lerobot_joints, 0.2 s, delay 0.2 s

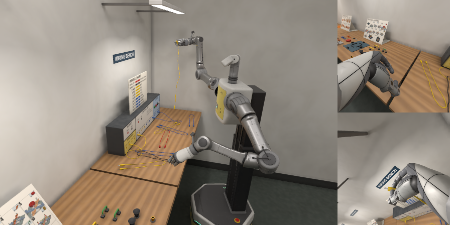R joints 34 85 55 83 101 -96 85, 420 -622 809, 48 88 -6, 87 -48 -14, 0, tips 18 39 122, 20 61 123, 7 49 68, -11 47 60. L joints -19 58 -4 136 23 -53 91, 482 394 184, 35 -49 -80, -82 -58 0, 12, tips 16 -30 122, 18 -71 123, 6 -47 80, -11 -43 71. Torso joints 800. Base. Camera 557 1475 932, -3 -93 -37, -100 3 2
{"right_j1.pos": 33.7, "right_j2.pos": 84.8, "right_j3.pos": 54.9, "right_j4.pos": 82.9, "right_j5.pos": 101.3, "right_j6.pos": -96.5, "right_j7.pos": 84.7, "right_grip.pos": 0, "right_thumb_x.pos": 17.8, "right_thumb_y.pos": 39.2, "right_thumb_z.pos": 121.7, "right_index_x.pos": 19.9, "right_index_y.pos": 60.9, "right_index_z.pos": 123.3, "right_middle_x.pos": 6.8, "right_middle_y.pos": 48.8, "right_middle_z.pos": 67.7, "right_ring_x.pos": -10.8, "right_ring_y.pos": 46.8, "right_ring_z.pos": 59.9, "left_j1.pos": -19.2, "left_j2.pos": 58.3, "left_j3.pos": -3.7, "left_j4.pos": 136.4, "left_j5.pos": 23.2, "left_j6.pos": -53.4, "left_j7.pos": 91.2, "left_grip.pos": 12, "left_thumb_x.pos": 16.4, "left_thumb_y.pos": -30.5, "left_thumb_z.pos": 122.1, "left_index_x.pos": 17.9, "left_index_y.pos": -71.2, "left_index_z.pos": 123.1, "left_middle_x.pos": 6.5, "left_middle_y.pos": -46.5, "left_middle_z.pos": 79.8, "left_ring_x.pos": -10.6, "left_ring_y.pos": -43.3, "left_ring_z.pos": 70.9, "t1.pos": 799.7, "forward.pos": 0.0, "left.pos": 0.0, "turn_left.pos": 0.0}

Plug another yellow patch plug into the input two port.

{"right_j1.pos": 24.7, "right_j2.pos": 80.6, "right_j3.pos": 64.4, "right_j4.pos": 80.7, "right_j5.pos": 95.3, "right_j6.pos": -100.9, "right_j7.pos": 77.0, "right_grip.pos": 0, "right_thumb_x.pos": 18.8, "right_thumb_y.pos": 49.5, "right_thumb_z.pos": 118.2, "right_index_x.pos": 21.4, "right_index_y.pos": 50.2, "right_index_z.pos": 117.5, "right_middle_x.pos": 6.8, "right_middle_y.pos": 48.1, "right_middle_z.pos": 68.5, "right_ring_x.pos": -10.8, "right_ring_y.pos": 46.4, "right_ring_z.pos": 60.3, "left_j1.pos": -19.2, "left_j2.pos": 58.0, "left_j3.pos": -4.0, "left_j4.pos": 136.0, "left_j5.pos": 22.9, "left_j6.pos": -53.2, "left_j7.pos": 90.9, "left_grip.pos": 12, "left_thumb_x.pos": 16.5, "left_thumb_y.pos": -30.3, "left_thumb_z.pos": 122.1, "left_index_x.pos": 17.9, "left_index_y.pos": -70.8, "left_index_z.pos": 123.0, "left_middle_x.pos": 6.2, "left_middle_y.pos": -46.9, "left_middle_z.pos": 79.5, "left_ring_x.pos": -10.6, "left_ring_y.pos": -43.4, "left_ring_z.pos": 70.5, "t1.pos": 802.6, "forward.pos": 0.0, "left.pos": 0.0, "turn_left.pos": 0.0}
